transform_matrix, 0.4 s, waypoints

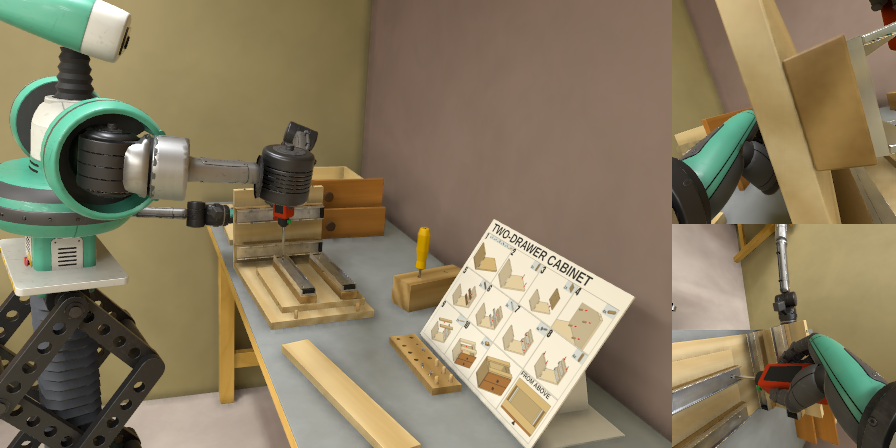R 510 108 217, 38 15 -91, -44 90 -3, 36, tips 15 19 125, 21 69 125, 4 70 125, -13 69 122, -29 64 109. L 581 276 88, 69 -32 -65, -72 -15 -68, 10, tips 17 -29 106, 18 -65 108, 7 -44 74, -10 -40 66, -21 -39 60. Base. Camera -214 -1255 646, 52 80 -30, 84 -53 5
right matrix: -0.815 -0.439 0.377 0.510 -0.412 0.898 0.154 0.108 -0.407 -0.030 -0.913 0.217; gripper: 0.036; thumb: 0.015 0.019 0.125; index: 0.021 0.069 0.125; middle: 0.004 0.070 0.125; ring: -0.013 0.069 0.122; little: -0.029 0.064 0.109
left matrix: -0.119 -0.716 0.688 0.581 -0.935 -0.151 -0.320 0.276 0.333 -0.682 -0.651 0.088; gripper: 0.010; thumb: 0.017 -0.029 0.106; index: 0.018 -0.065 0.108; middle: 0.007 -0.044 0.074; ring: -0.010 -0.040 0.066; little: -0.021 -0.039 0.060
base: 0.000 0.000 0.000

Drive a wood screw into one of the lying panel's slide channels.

right matrix: -0.862 -0.321 0.394 0.510 -0.305 0.947 0.104 0.109 -0.406 -0.030 -0.913 0.218; gripper: 0.021; thumb: 0.016 0.063 0.108; index: 0.020 0.045 0.117; middle: 0.005 0.057 0.120; ring: -0.012 0.062 0.120; little: -0.028 0.062 0.108
left matrix: -0.119 -0.716 0.688 0.581 -0.935 -0.151 -0.320 0.276 0.333 -0.682 -0.652 0.088; thumb: 0.017 -0.028 0.107; little: -0.022 -0.039 0.059
